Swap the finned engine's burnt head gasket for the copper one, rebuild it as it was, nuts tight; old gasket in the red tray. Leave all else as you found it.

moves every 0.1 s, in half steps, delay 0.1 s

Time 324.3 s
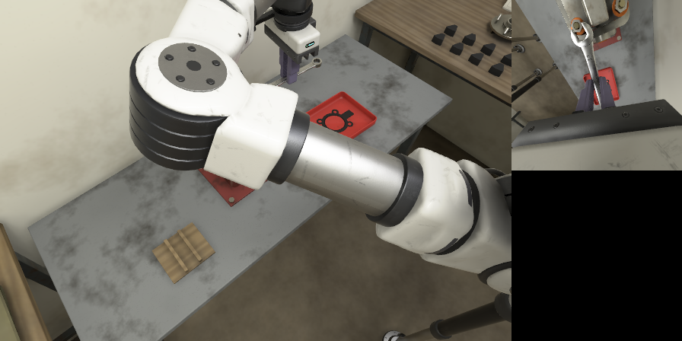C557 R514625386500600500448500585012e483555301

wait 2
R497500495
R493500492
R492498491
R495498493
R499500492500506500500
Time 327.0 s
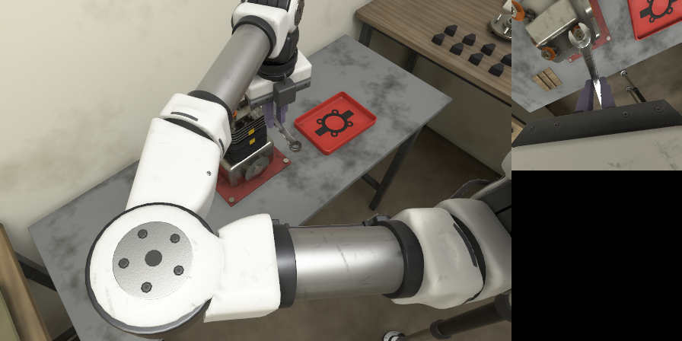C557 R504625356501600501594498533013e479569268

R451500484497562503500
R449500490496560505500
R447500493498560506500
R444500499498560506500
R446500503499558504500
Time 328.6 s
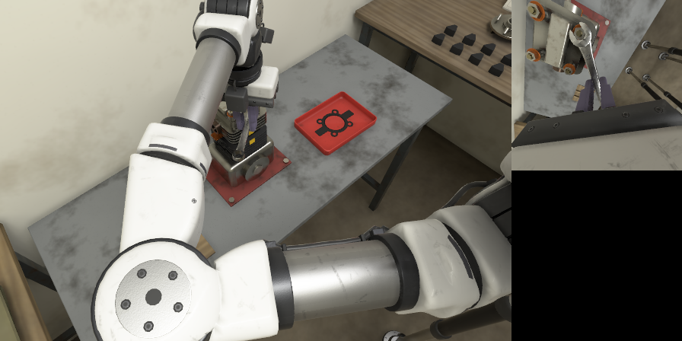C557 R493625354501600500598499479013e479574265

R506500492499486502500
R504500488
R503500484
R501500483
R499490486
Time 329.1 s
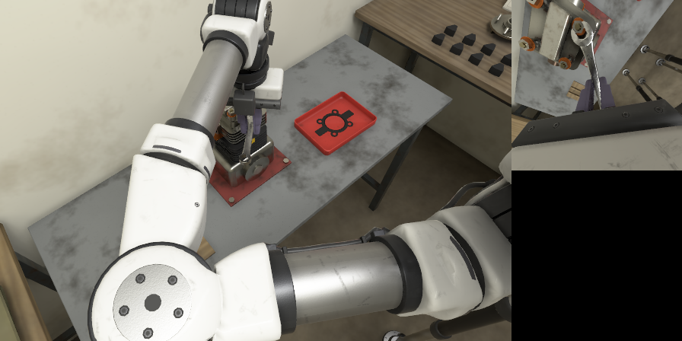C557 R494625352500600500599500487012e479573263

R495470493
R473462499500500500500
R438474504500502500500
R413492506
R407500507500504500500
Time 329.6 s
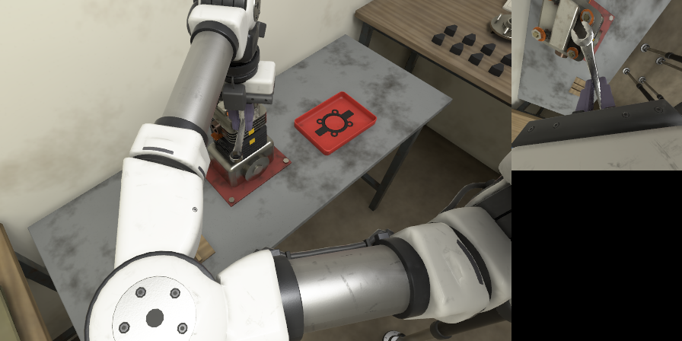C557 R486619351500600500599500487012e480571261

R428510506
R459522503
R483528502
R494524501
R497514500
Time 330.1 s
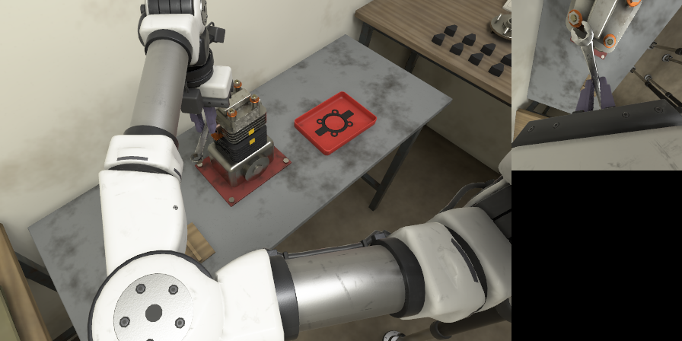C557 R474623352500600500599500485012e479573262

R500506500
hold
hold
hold
R499500504
R500500510
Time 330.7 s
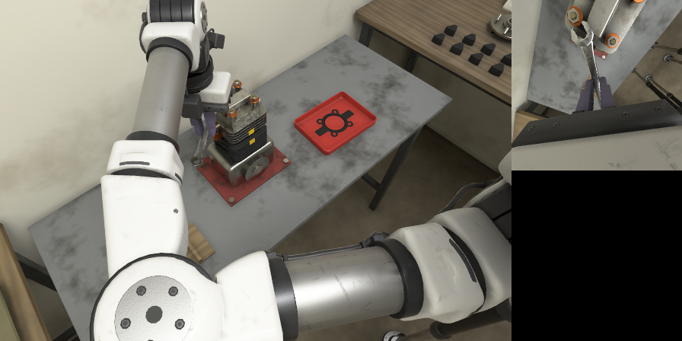C557 R473625352500600500599500485012e479574262

R505500509500496500500
R511498506500490500500
R517498504500484500500
R523498503500478500500
R527500504501472498500
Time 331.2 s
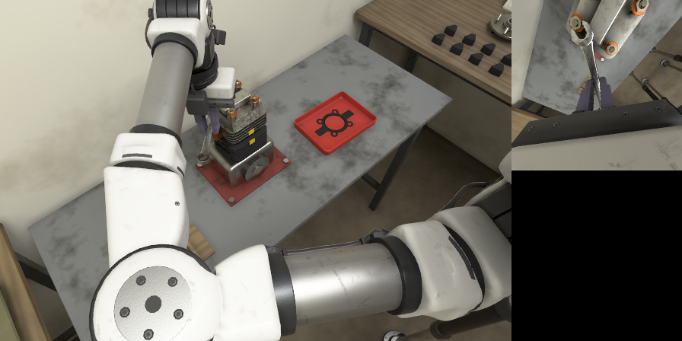C557 R476625353499600500600501496012e479573263

R531500507501468498500
R531500510501464498500
R530500511501466498500
R517500508501478498500
hold
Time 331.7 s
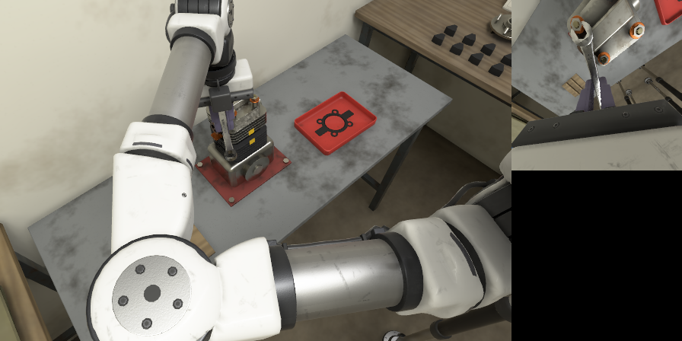C557 R482625355499600500597501525012e479571264

R500500503
R499500502
hold
hold
hold
R496500505
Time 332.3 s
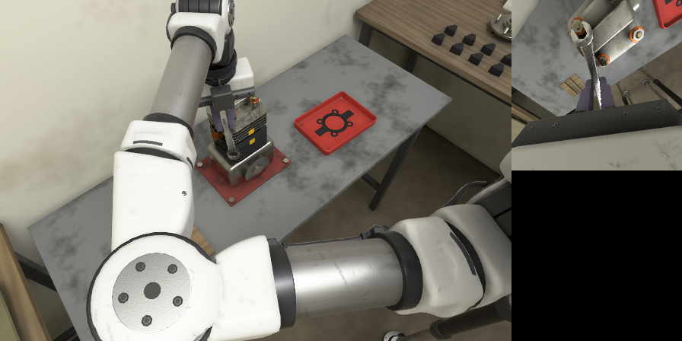C557 R482625355500600500597500525012e479572265

R492500509
R492500509
R494500508
R493498502500506500500
R488498498500514500500
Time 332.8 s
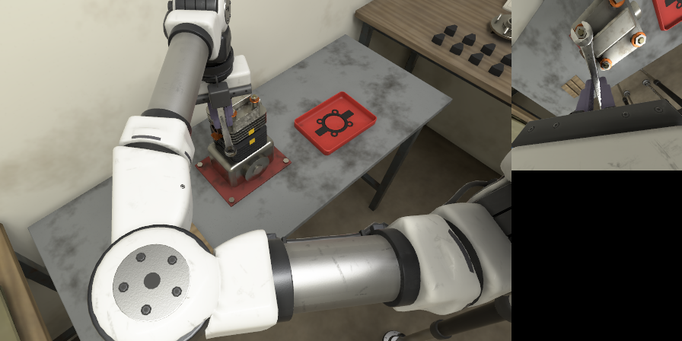C557 R481625357500600500597500523012e479572266

R480500496500530500500
R470500496500542500500
R464500500502550501500
R463500501500552503500
R463500504500552503500
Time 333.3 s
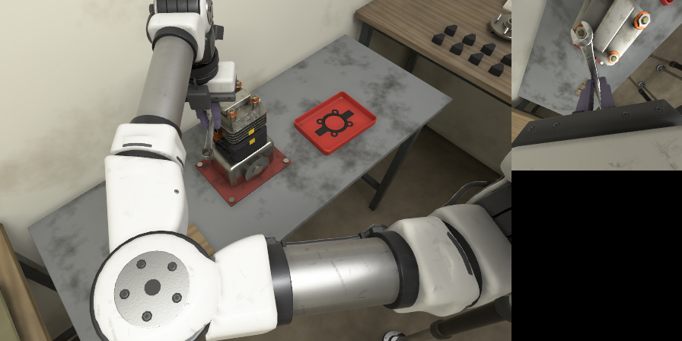C557 R474625356501600500599499488012e478574266

R464500507500552503500
R466500511500552503500
R466498514500552503500
R465498518500552503500
R465498521500554503500
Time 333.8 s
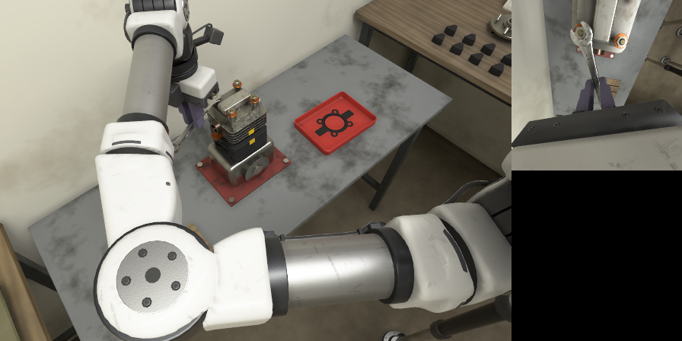C557 R467625358501600500587499451012e478575268

R468500523500554503500
R471500526500554503500
R473500530502554504500
R475500531502554504500
R478500534503556503500
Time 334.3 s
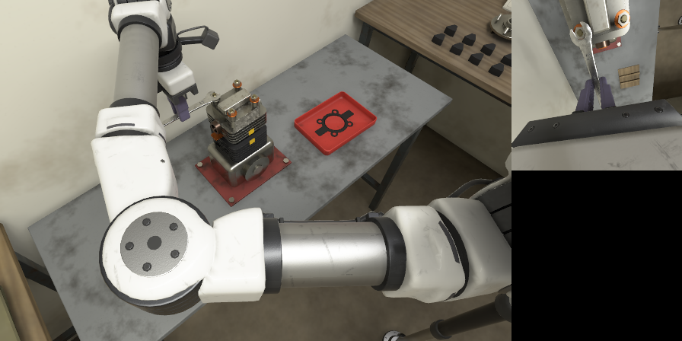C557 R460625364501600499557499418013e477576275

R481500533502552501500
R487500526503536503500
R493498515502518504500
hold
hold
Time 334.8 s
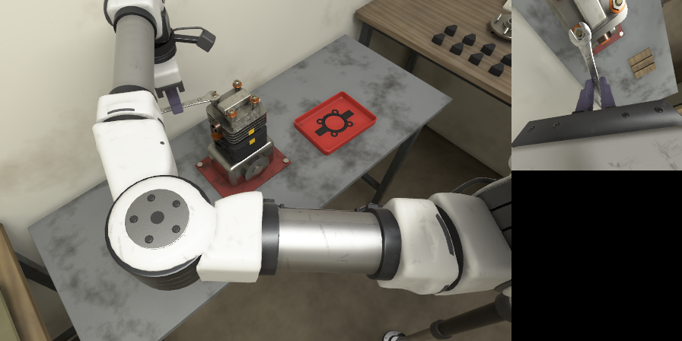C557 R457625368501600499534499406013e477576281

R496500505502500501500e500506500
R499500502502496501500e500508497
R501500496502488501500
R503500493502484501500
R505500491502484501500
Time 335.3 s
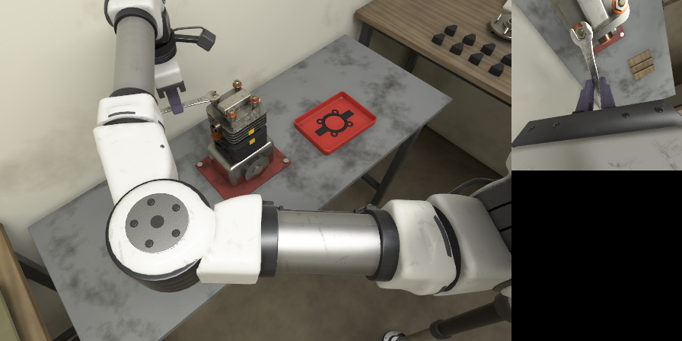C557 R458625368500600500539500408012e477577280

R503498493500488500500
R496498489
R489500486
R481500482
R481500479499496502500
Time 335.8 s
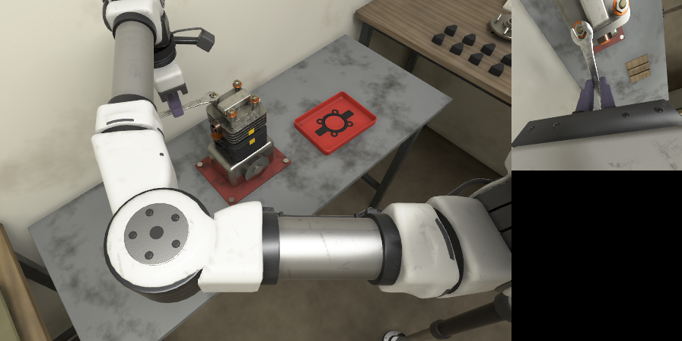C557 R457625366501600501545500411012e477577277

R491498470499480502500
R518498468500460500500
R536498462500438500500
R545500460500428500500
R545500467501432498500
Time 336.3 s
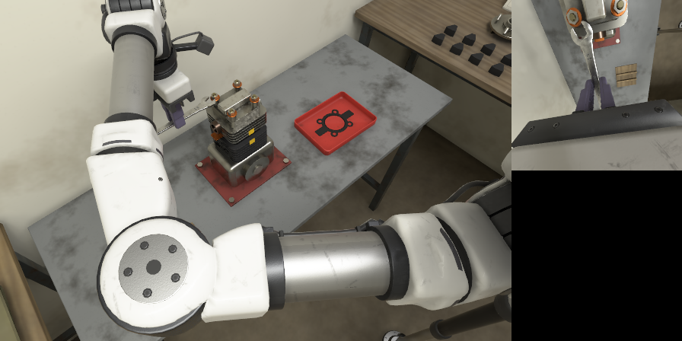C557 R460625358500600500571500430012e477576270

R539500477500444497500
R524500489498466499500
hold
hold
R500500500
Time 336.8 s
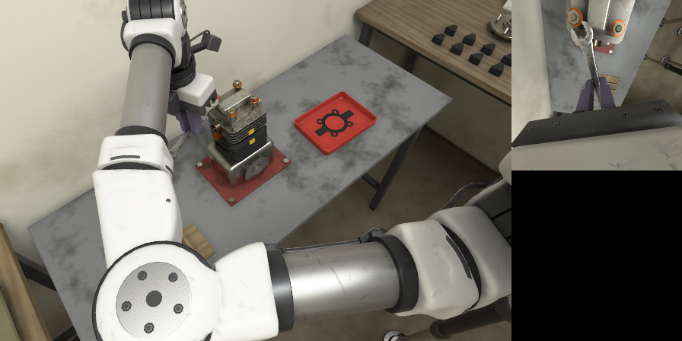C557 R466625354500600500590500456012e479575264

hold
R499500502
R498500506500504500500
R502500507500502500500
R509498505500496500500
R516498500500488500500
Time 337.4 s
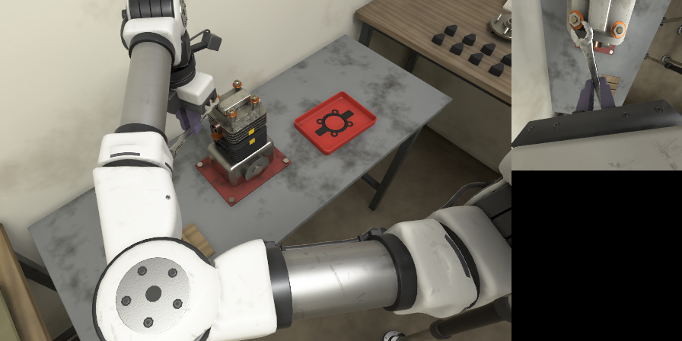C557 R467625355500600500590500456012e478575265

R521498496501480498500
R527500496501474498500
R529500495501470498500
R532500498501468498500
R534500499500464497500e500504497
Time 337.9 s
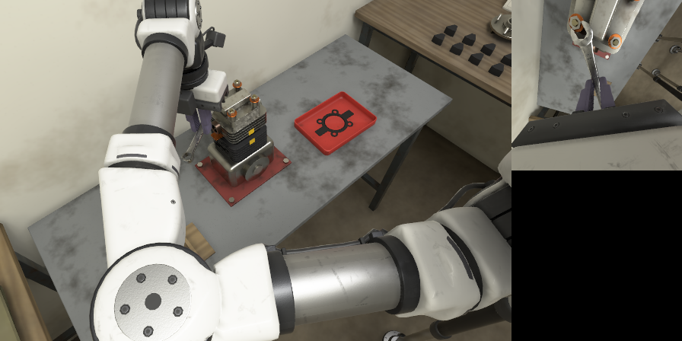C557 R473625353499600500598501480012e479574263

R527498501500472497500e499504502
R512500504
R502500504
R500500503501502498500
hold
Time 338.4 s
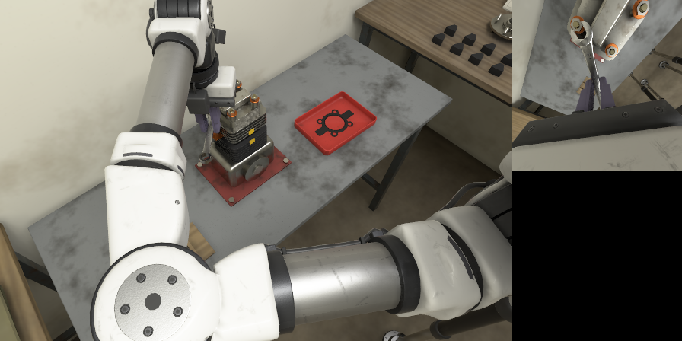C557 R476625354500600500600500493012e479574264

hold
R499498507
R497498513
R497500513
R497500507500502500500
R495500503500508500500
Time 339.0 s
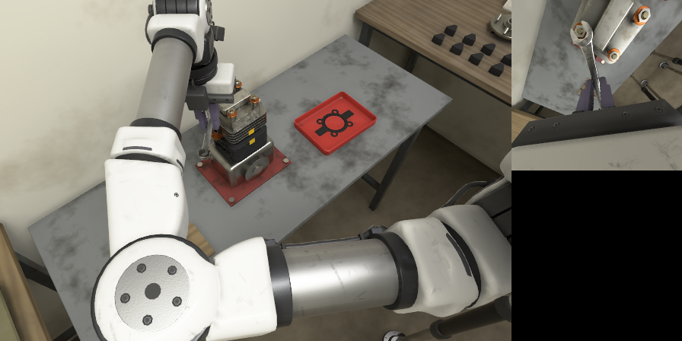C557 R475625356500600500600500493012e478574266

R490498502500516500500
R479500504500530500500
R469500506500544500500
R461500510500554503500
R457500514502558504500
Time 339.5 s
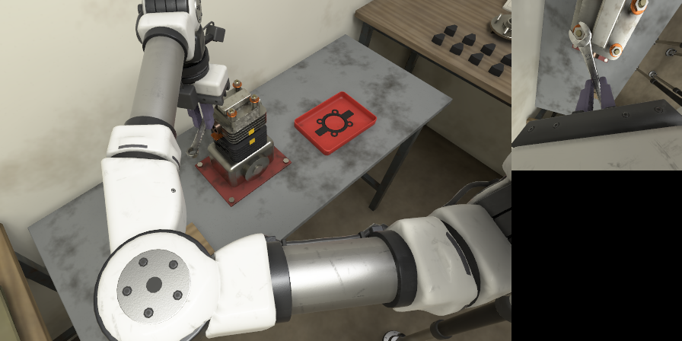C557 R471625357502600500596498471013e478575267

R458500520502558504500
R458500523502558504500
R460500527502558504500
R462500531503558505500
R464500535503560505500
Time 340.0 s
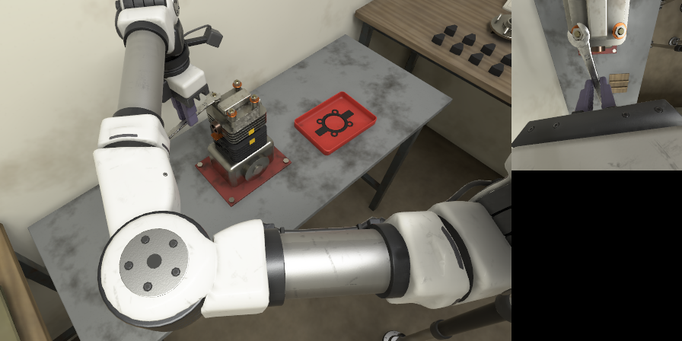C557 R463625361502600499570498428014e477576273

R467500535505556504500
R476500527505538504500
R485500519
hold
hold
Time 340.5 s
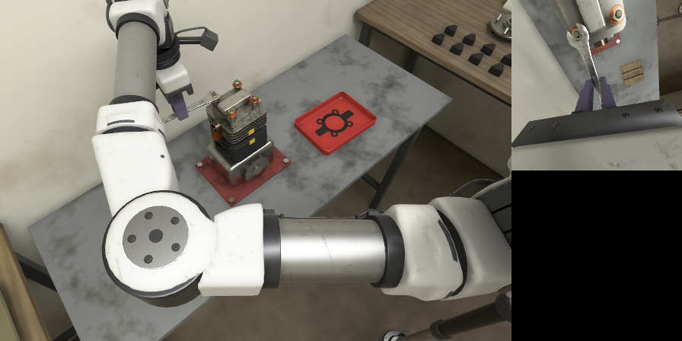C557 R460625364502600498551498414014e477576277

R492500509505500504500
R496500505505492504500
R500500500505484504500
R505500494503480503500
R506500492502482501500
R505498491500484500500
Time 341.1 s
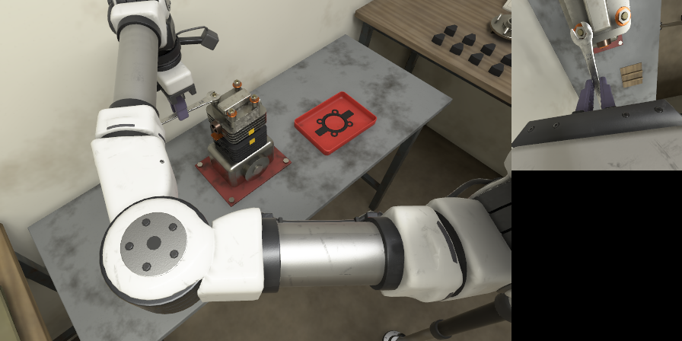C557 R460625363500600500561500421012e477576274

R499498489
R494500485
R490500484
R491496485
R493476489500498500500
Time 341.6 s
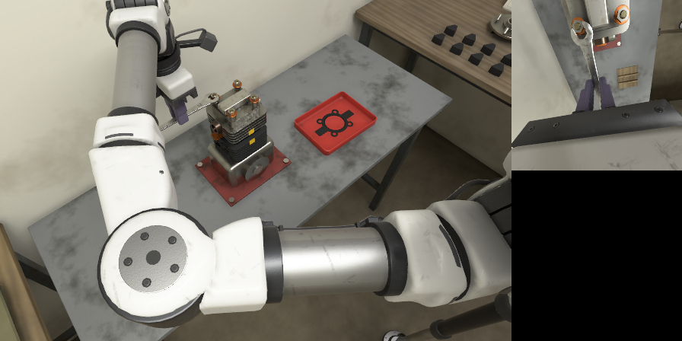C557 R459625360500600500565500424012e477576271

R492458488500496500500
R472460467500484500500
R450476441500472500500
R433490420500462500500
R427494413500458500500
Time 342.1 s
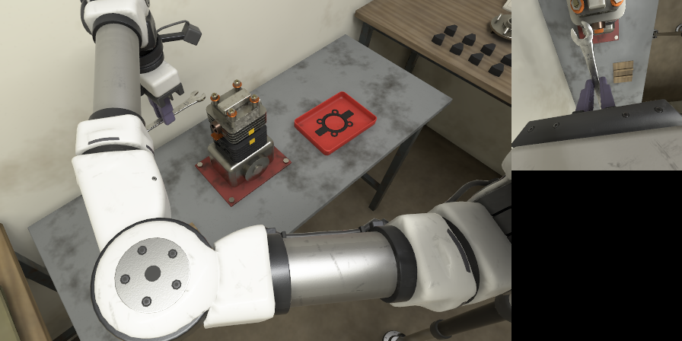C557 R454618354500600500572500431012e478572267

R424496410498458499500e512504450
R424498410498458499500
R424500410500456500500
R424498410499456502500
R424498410499456502500
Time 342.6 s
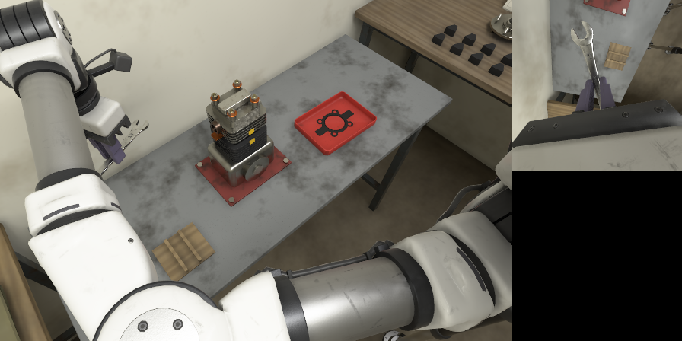C557 R433617329501600500594500466012e482573253

R425500411499456502500
R425508411500454500500
R428520414500452500500
R438550427500448500500
R453578444499444502500
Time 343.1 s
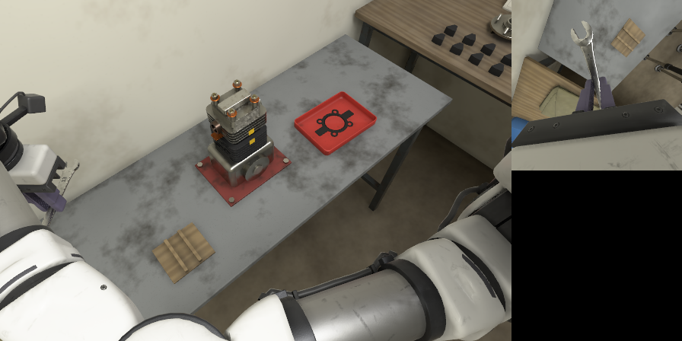C557 R416619309501600500600499501012e483573250

R473602470499446502500
R487612487500452503500
R497618497502456501500
R500618500502458501500
R500618500500456500500e501566506
